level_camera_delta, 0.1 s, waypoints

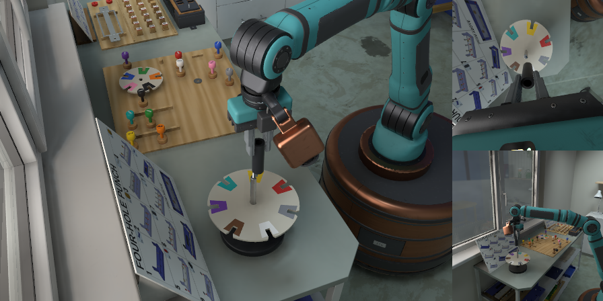R 49 660 683, 0 100 0, 94 0 34, 24. Camera 956, -2 70 71, 100 2 0

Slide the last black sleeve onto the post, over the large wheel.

R501510496500501499476
